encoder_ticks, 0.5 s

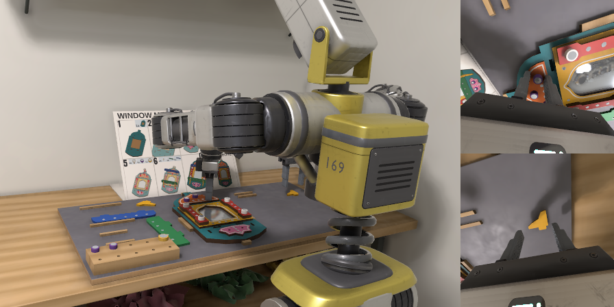R joints 95 47 -116 81 -83 68 32, 504 -298 61, 0 0 -100, 0 -100 0, 58. L joints 77 5 -90 57 79 -82 113, 528 13 45, 0 0 -100, -86 50 0, 28. Torso joints 431. Base. Camera -610 630 509, 83 -50 -25, -50 -86 7
3126,2578,728,2973,1106,2824,2416,58,2921,2107,1027,2702,2950,1115,3332,28,431,0,0,2048

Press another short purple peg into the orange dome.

3126,2578,728,2973,1106,2824,2415,58,2930,2113,1033,2716,2953,1102,3338,28,432,0,0,2048
